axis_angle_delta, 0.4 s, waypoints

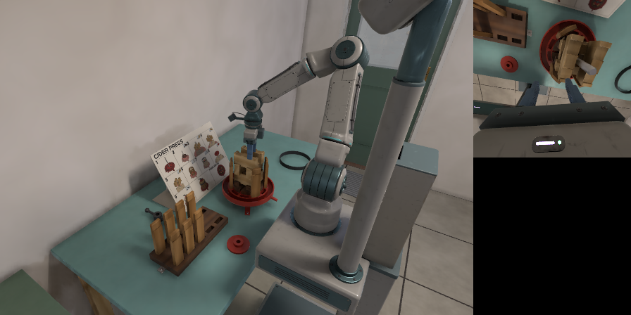R 393 -151 296, 0 -1 -100, 28 -96 1, 53. Base. Camera -82 738 894, 45 -72 -53, -85 -53 1

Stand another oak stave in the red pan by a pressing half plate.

position: 7.0 12.3 -3.3; rotation: 0.04 0.01 -1.00 10.9
base: 0.0 0.0 0.0
